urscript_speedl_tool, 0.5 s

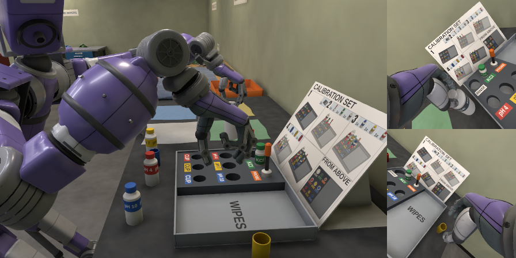R 49 246 495, 0 100 0, 98 0 21, 44, tips 15 17 124, 24 76 125, 6 76 125, -10 40 66. L 126 282 984, 0 100 -1, -99 0 16, 19, tips 14 -28 124, 24 -62 126, 6 -63 125, -10 -43 56. Base. Camera 480, -1 36 93, 100 3 0

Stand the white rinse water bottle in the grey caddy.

speedl(in_tool([0.000, 0.000, 0.000, 0.00, 0.00, 0.00]), a=5) # right
rq_move(139) # right
set_thumb([0.000, 0.000, 0.000]) # right
set_index([0.000, 0.000, 0.000]) # right
set_middle([0.000, 0.000, 0.000]) # right
set_ring([0.000, 0.000, 0.000]) # right
speedl(in_tool([0.091, -0.118, 0.003, -0.01, 0.00, 0.09]), a=5) # left
rq_move(243) # left
set_thumb([0.000, 0.000, 0.000]) # left
set_index([0.000, 0.000, 0.000]) # left
set_middle([0.000, 0.000, 0.000]) # left
set_ring([0.000, 0.000, 0.000]) # left
set_base([0.000, 0.000, 0.000])
